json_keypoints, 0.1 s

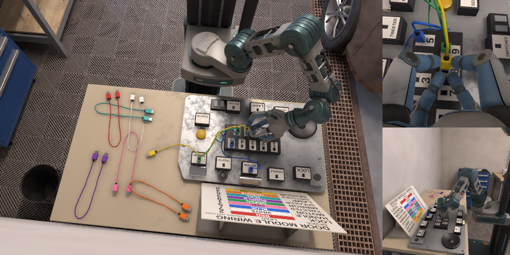R 412 219 84, 3 -67 -74, -75 47 -46, 21, tips 0 -24 158, 23 0 156, 0 15 154, -15 0 154. Base. Camera 830 6 1074, -38 -3 -93, -11 99 1
{"arm": {"points": [408.4, 299.5, 172.5, 427.5, 209.2, 93.2, 397.0, 228.4, 74.4], "thumb": [0.0, -24.1, 157.6], "index": [23.0, 0.0, 156.1], "middle": [0.0, 15.4, 153.7], "ring": [-14.7, 0.0, 153.8]}, "base": [0.0, 0.0, 0.000]}

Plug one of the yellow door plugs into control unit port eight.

{"arm": {"points": [408.6, 299.5, 165.0, 422.3, 212.8, 82.1, 402.6, 225.3, 70.0], "thumb": [0.0, -19.6, 156.1], "index": [16.0, -1.0, 153.0], "middle": [0.0, 16.1, 154.2], "ring": [-15.4, 0.0, 154.2]}}
